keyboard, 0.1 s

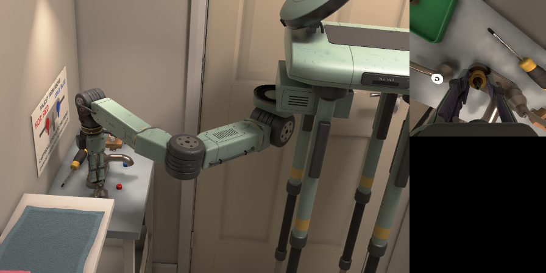R -289 908 1347, 0 100 0, -51 0 86, 35. Camera 954, 3 49 87, 100 -6 0

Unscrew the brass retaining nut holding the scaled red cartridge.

> q11 x4
